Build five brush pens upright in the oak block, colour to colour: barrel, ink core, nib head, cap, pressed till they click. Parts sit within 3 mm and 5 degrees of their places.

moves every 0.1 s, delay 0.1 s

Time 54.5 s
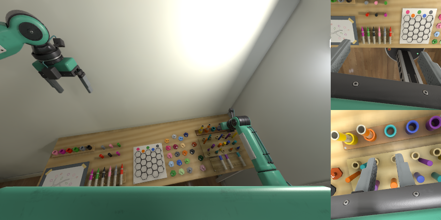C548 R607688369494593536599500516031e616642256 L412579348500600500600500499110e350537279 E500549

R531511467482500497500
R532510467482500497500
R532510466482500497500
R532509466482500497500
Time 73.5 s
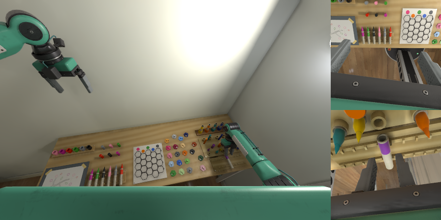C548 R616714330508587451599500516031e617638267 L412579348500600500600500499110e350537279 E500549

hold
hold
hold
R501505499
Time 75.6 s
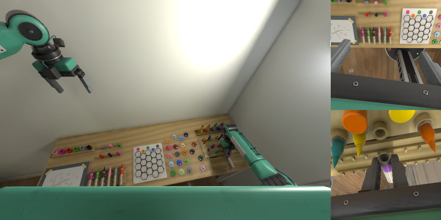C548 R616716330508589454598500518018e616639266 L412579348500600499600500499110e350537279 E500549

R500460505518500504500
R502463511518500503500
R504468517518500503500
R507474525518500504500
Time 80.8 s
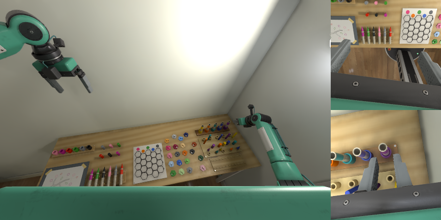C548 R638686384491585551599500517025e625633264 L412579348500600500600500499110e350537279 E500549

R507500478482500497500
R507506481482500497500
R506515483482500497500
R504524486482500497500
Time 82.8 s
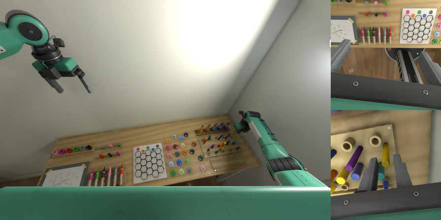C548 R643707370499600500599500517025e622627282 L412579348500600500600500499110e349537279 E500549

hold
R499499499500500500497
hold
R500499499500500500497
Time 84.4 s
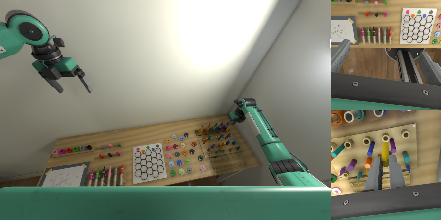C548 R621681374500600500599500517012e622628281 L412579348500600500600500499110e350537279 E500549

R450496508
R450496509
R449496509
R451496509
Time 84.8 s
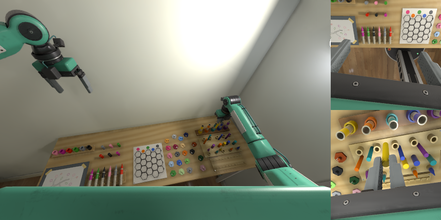C548 R599680379500600500599500517012e612632286 L412579348500600500600500499110e350537279 E500549

R455496508
R466496505
R478498503
R491499501
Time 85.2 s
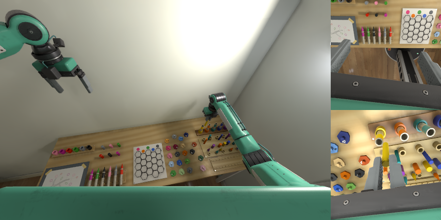C548 R581678382500600500599500517012e603634292 L412579348500600500600500499110e350537279 E500549

R498499499
hold
hold
hold
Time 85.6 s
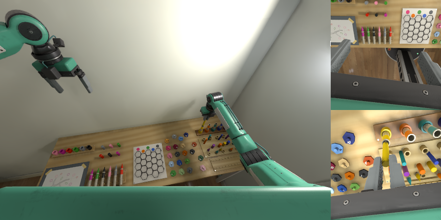C548 R578678383500600500599500517012e601634293 L412579348500600500600500499110e350537279 E500549

hold
R501504499
R502508499501500500500
R501511498
R501513498
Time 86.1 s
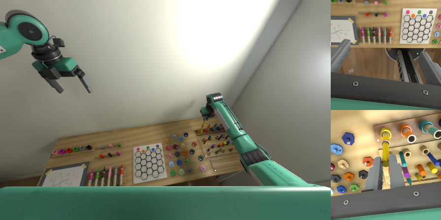C548 R578680383500600500599500517012e601634293 L412579348500600500600500499110e350537279 E500549

R500520499
R500527499
R500530499
R501528499
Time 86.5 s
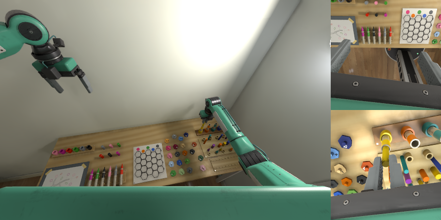C548 R578689383500600500599500517012e599635292 L412579348500600500600500499110e350537279 E500549

R501521499
R501513499
hold
R500501499
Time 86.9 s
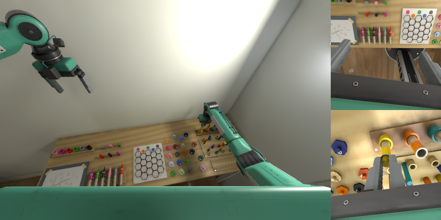C548 R578699383500600500599500517012e597637291 L412579348500600500600500499110e350537279 E500549

hold
hold
R501499499500500499513
hold
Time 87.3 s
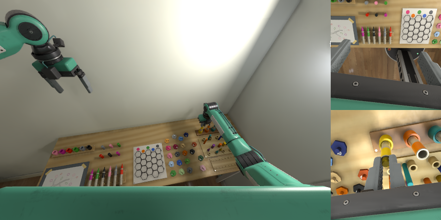C548 R578699383500600501599500517012e597637291 L412579348500600500600500499110e350537279 E500549

R501499499500500500500
hold
R501497498
R501491497
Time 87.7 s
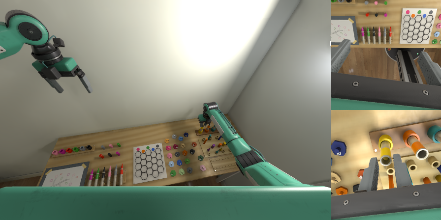C548 R578699383501600500599499517025e597637291 L412579348500600500600500499110e350537279 E500549

R501486493
R503491479
R506501464
R508510453
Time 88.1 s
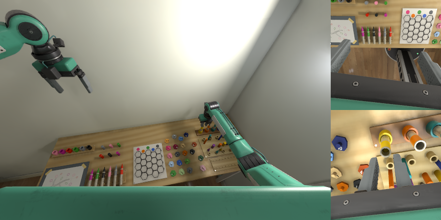C549 R578695379501600501599499517025e600638287 L412579348500600499600500499110e350537278 E500549

R508514451499500501500
R506513460
R504508474
R502503488
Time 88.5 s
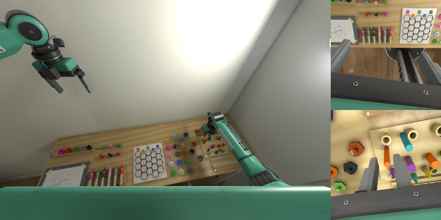C548 R581700361500600500599500517025e607643271 L412578348500600500600500499110e350537279 E500549

R501501496
hold
hold
R501506499
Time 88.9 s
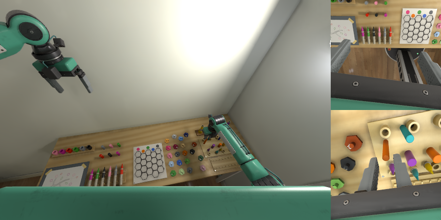C548 R581701357500600500599500517025e608643268 L412579348500600499600500499110e350537279 E500549

R501512499
R500512499
R500508499
R500504499
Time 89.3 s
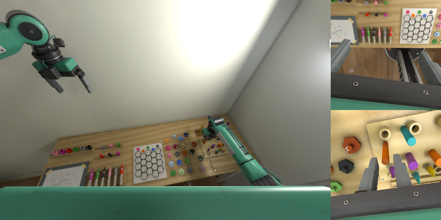C548 R581705358500600499599500517025e607644268 L412579348500600500600500499110e350537279 E500549

hold
hold
R501499499501500501485
hold
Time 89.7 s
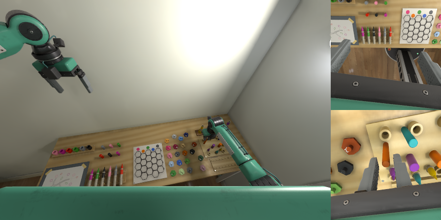C548 R581707358500600500599500517025e606644268 L412579348500600500600500499110e350537279 E500549

R501499499500500500500
R501499499500500500497
R500498499500500500500
R500492499
R501482499
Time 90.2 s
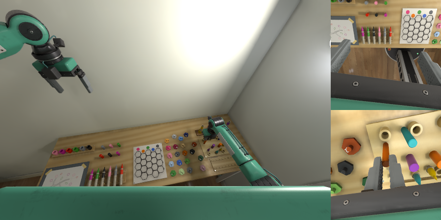C548 R581706357499600500599501517012e607644268 L412579348500600500600500499110e350537279 E500549

R501467499
R502456501
R504452508
R507454517
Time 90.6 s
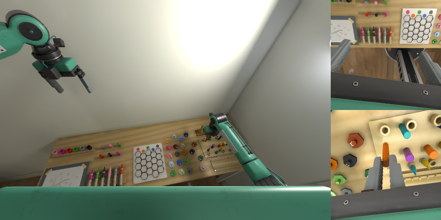C548 R582694358500600500599500517012e610642268 L412579348500600500600500499110e350537279 E500549

R512465530
R516478541
R517490545
R517497543
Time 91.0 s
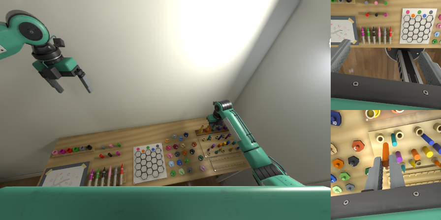C548 R586679370499600500599501517012e610636281 L412579348500600500600500499110e350537279 E500549

R514499533
R509499521
R504500508
hold
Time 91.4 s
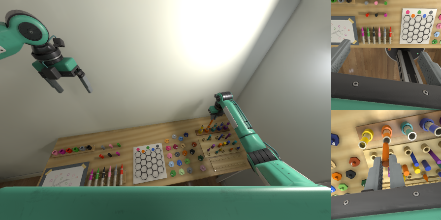C549 R592678385499600500599501517012e607630293 L412579348500600500600500499110e350537278 E500549

R501499499
hold
hold
hold
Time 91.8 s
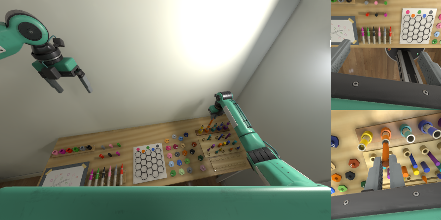C548 R592678386499600500599501517012e607630294 L412579348500600500600500499110e350537279 E500549

R500503499
R500508499501500499500
R500511498
R500514499
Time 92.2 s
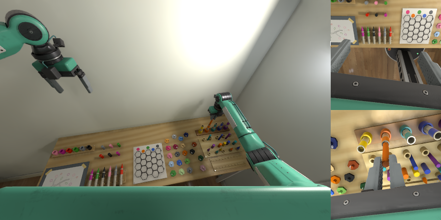C548 R592681386500600501599499517012e607631293 L412579348500600500600500499110e350537279 E500549

R500520499
R500527499
R500530499
R501528498
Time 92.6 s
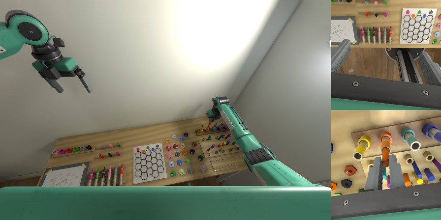C548 R592691386500600501599500517012e605632293 L412579348500600500600500499110e350537279 E500549

R501521498
R500513499
R500505499
hold
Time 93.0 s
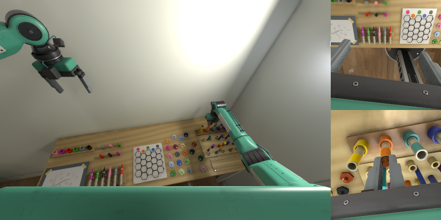C548 R592699386500600501599500517012e602633293 L412579348500600500600500499110e350537279 E500549

hold
R501499499500500500513
hold
hold
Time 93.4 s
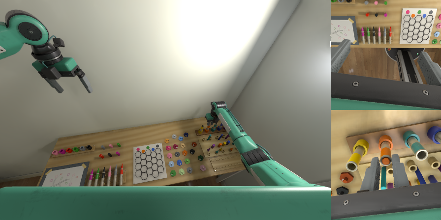C548 R592699386500600501599499517025e602633293 L412579348500600500600500499110e350537279 E500549

hold
R500495498
R500488497
R500488490
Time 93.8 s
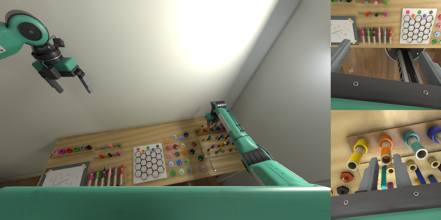C548 R592698386501600501599499517025e602633293 L412579348500600500600500499110e350537279 E500549

R499495479
R499505467
R499512459500500501500
R498514462
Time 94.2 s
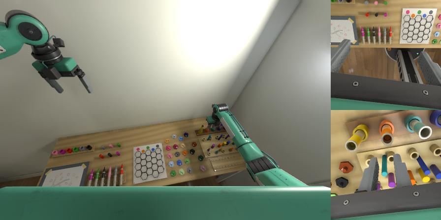C548 R591697375500600501599499517025e606636285 L412579348500600500600500499110e350537279 E500549

R499510473
R499506485499500500500
R500502494
hold
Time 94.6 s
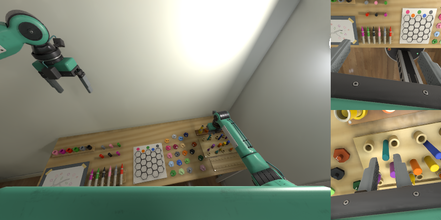C548 R591701366500600500599500517025e609640274 L412579348500600500600500499110e350537279 E500549

hold
hold
R501506499
R501513499
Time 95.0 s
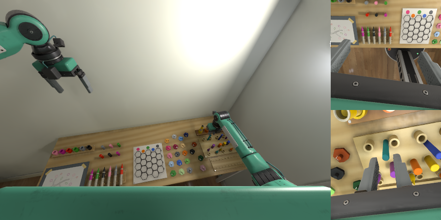C548 R591702366500600500599500517025e609640274 L412579348500600500600500499110e350537279 E500549

R500513499
R500508499
R500503499
hold
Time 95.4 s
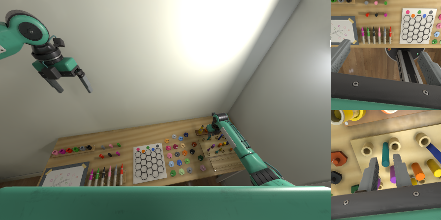C548 R591707366500600500599500517025e608641274 L412579348500600500600500499110e350537279 E500549

R501499499500500500485
R501499499
hold
hold
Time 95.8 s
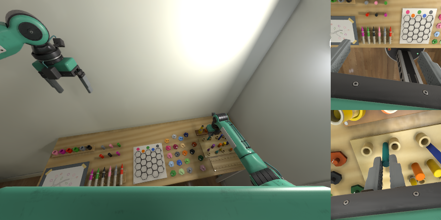C548 R591707366500600500599500517012e608641274 L412579348500600500600500499110e350537279 E500549

R500498499
R500492499500500500497
R500484499
R501470499
R502458500
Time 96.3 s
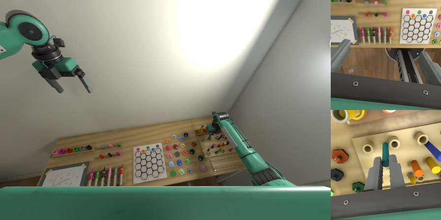C548 R591702365500600500599500517012e609640274 L412579348500600500600500499110e350537279 E500549

R505453506
R509455513
R516464523
R523475531
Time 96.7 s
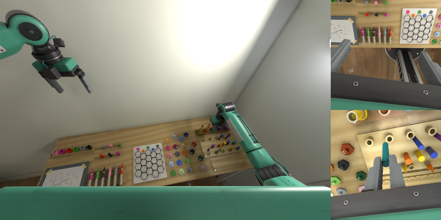C548 R595681372500600500599500517012e613635281 L412579348500600500600500499110e350537279 E500549

R526487536
R526495536
R520499527501500500500
R513499516
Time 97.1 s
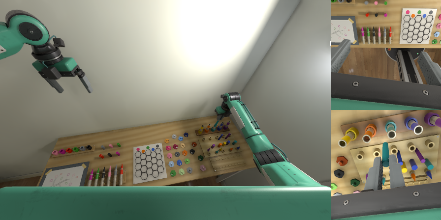C548 R604678385500600499599501517012e612629290 L412579348500600500600500499110e350537279 E500549

R506499507
hold
hold
hold
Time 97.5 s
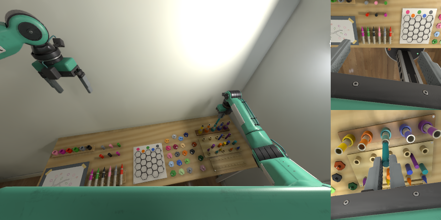C548 R606678388500600500599500517012e612626295 L412579348500600500600500499110e350537279 E500549

R500500499
hold
hold
R500500499
hold
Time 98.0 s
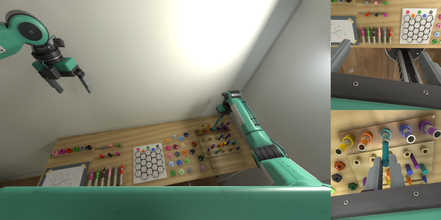C548 R606678388500600500599500517012e612626294 L412579348500600500600500499110e350537279 E500549

hold
hold
R501503499
R501507498500500499500
R500511498
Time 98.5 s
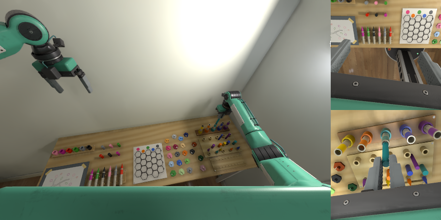C548 R607680388500600500599500517012e611627294 L412579348500600500600500499110e350537279 E500549

R500514499
R500521499
R500526499
R500529499
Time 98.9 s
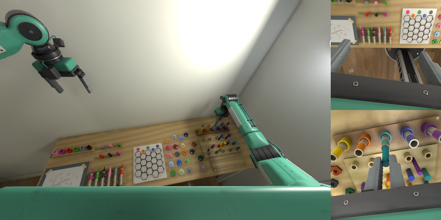C548 R606688388501600500599499517012e610628295 L412579348500600500600500499110e350537279 E500549

R501528499
R500520498
R500511498
R500505498
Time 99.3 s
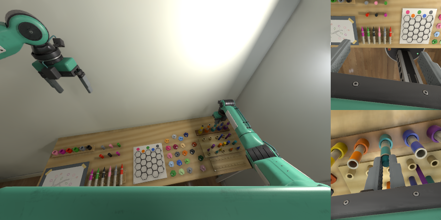C548 R606699388501600500599499517012e606629295 L412579348500600500600500499110e350537279 E500549

hold
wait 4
R501498499
hold
hold
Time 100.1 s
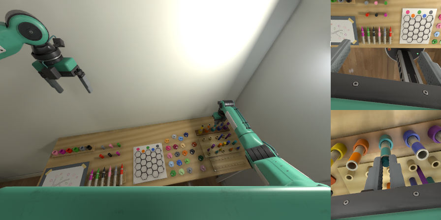C548 R606699388501600500599499517012e606629295 L412579348500600500600500499110e350537279 E500549

R500499499
hold
R500499499500500500513
hold
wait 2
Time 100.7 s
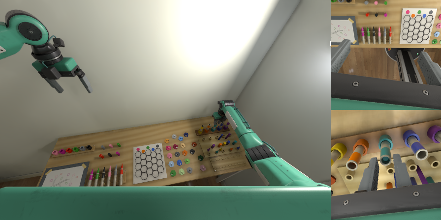C548 R606699388501600500599499517025e606629296 L412579348500600500600500499110e350537279 E500549

R501495498
R501488497
R504488489
R508496475
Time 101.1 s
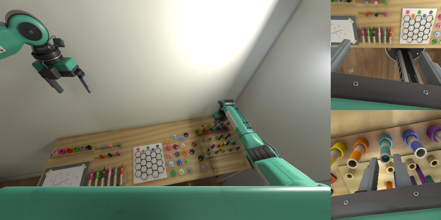C548 R606697388501600500599499517025e607629295 L412579348500600500600500499110e350537279 E500549

R512505463500500501500
R515512456
R514513460
R510510471
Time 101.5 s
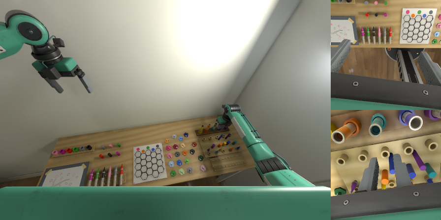C548 R611698374500600500599500517025e615634281 L412579348500600500600500499110e350537279 E500549

R505506484
R501503494
hold
R500499499
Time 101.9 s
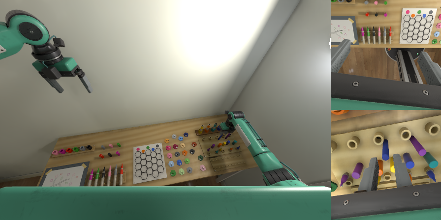C548 R613701366500600500599500517025e618635273 L412579348500600500600500499110e350537279 E500549

hold
hold
R501506498
R501513499
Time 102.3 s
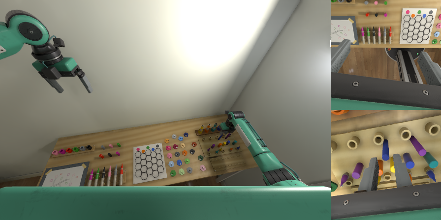C548 R613701366500600500599500517025e618635273 L412579348500600500600500499110e350537279 E500549

R500513499
R499508499
hold
hold
